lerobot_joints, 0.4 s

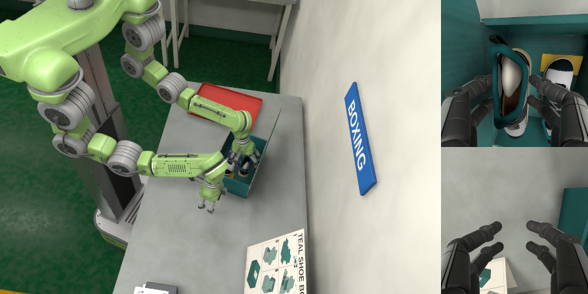R joints -12 -11 67 55 56 -143 -23, 499 -112 970, 0 0 -100, -1 100 0, 36, tips 18 -26 147, 18 26 147, -18 26 147, -18 -26 147. L joints -8 -20 79 37 28 -99 39, 557 143 923, 25 1 -97, -97 -2 -25, 41, tips 18 28 146, 18 -29 146, -18 -26 145, -18 28 146. Torso joints 793. Base. Camera 667 -595 2014, -18 57 -80, 92 39 7
{"right_j1.pos": -11.7, "right_j2.pos": -11.3, "right_j3.pos": 67.0, "right_j4.pos": 54.7, "right_j5.pos": 55.8, "right_j6.pos": -142.6, "right_j7.pos": -23.3, "right_grip.pos": 28, "right_thumb_x.pos": 18.3, "right_thumb_y.pos": -25.9, "right_thumb_z.pos": 146.7, "right_index_x.pos": 18.4, "right_index_y.pos": 25.7, "right_index_z.pos": 146.7, "right_middle_x.pos": -18.4, "right_middle_y.pos": 26.0, "right_middle_z.pos": 147.0, "right_ring_x.pos": -18.4, "right_ring_y.pos": -25.9, "right_ring_z.pos": 146.9, "left_j1.pos": -7.8, "left_j2.pos": -19.5, "left_j3.pos": 79.3, "left_j4.pos": 37.0, "left_j5.pos": 27.8, "left_j6.pos": -98.5, "left_j7.pos": 38.9, "left_grip.pos": 32, "left_thumb_x.pos": 18.4, "left_thumb_y.pos": 28.2, "left_thumb_z.pos": 146.2, "left_index_x.pos": 18.4, "left_index_y.pos": -28.7, "left_index_z.pos": 146.0, "left_middle_x.pos": -18.4, "left_middle_y.pos": -26.3, "left_middle_z.pos": 145.5, "left_ring_x.pos": -18.4, "left_ring_y.pos": 28.1, "left_ring_z.pos": 146.2, "t1.pos": 793.2, "forward.pos": 0.0, "left.pos": 0.0, "turn_left.pos": 0.0}

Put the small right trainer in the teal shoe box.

{"right_j1.pos": -11.7, "right_j2.pos": -11.3, "right_j3.pos": 67.0, "right_j4.pos": 54.8, "right_j5.pos": 55.8, "right_j6.pos": -142.7, "right_j7.pos": -23.3, "right_grip.pos": 29, "right_thumb_x.pos": 18.3, "right_thumb_y.pos": -26.1, "right_thumb_z.pos": 146.7, "right_index_x.pos": 18.4, "right_index_y.pos": 26.4, "right_index_z.pos": 146.9, "right_middle_x.pos": -18.4, "right_middle_y.pos": 26.2, "right_middle_z.pos": 147.2, "right_ring_x.pos": -18.4, "right_ring_y.pos": -25.9, "right_ring_z.pos": 147.0, "left_j1.pos": -7.9, "left_j2.pos": -16.1, "left_j3.pos": 69.3, "left_j4.pos": 35.0, "left_j5.pos": 23.0, "left_j6.pos": -87.2, "left_j7.pos": 34.7, "left_grip.pos": 21, "left_thumb_x.pos": 18.4, "left_thumb_y.pos": 17.2, "left_thumb_z.pos": 143.3, "left_index_x.pos": 18.4, "left_index_y.pos": -11.8, "left_index_z.pos": 141.5, "left_middle_x.pos": -18.4, "left_middle_y.pos": -13.0, "left_middle_z.pos": 141.9, "left_ring_x.pos": -18.4, "left_ring_y.pos": 12.3, "left_ring_z.pos": 142.0, "t1.pos": 793.3, "forward.pos": -0.1, "left.pos": 0.0, "turn_left.pos": 0.0}
